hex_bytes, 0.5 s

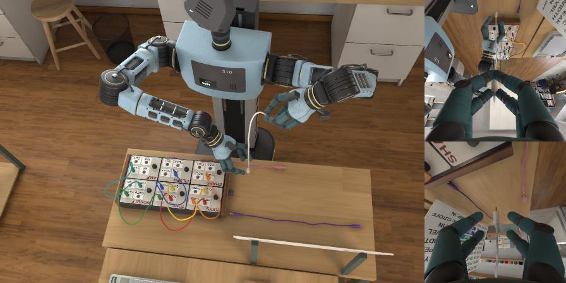R 9 1240 588, 59 74 -32, 47 0 88, 39, tips 19 -27 131, 19 28 131, -19 28 131, -19 -28 131. L 96 917 573, -66 74 9, -14 0 -99, 0, tips 19 2 130, 19 -6 132, -19 -11 130, -19 8 131. Base. Camera 1383, -7 87 48, 100 8 0

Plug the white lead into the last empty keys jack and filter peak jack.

71880E8947EF7EB80DCA48008547FD8007B37F18007AF7F08008577F1800800800800800800FFF800800800800800800800800800800800800800800800
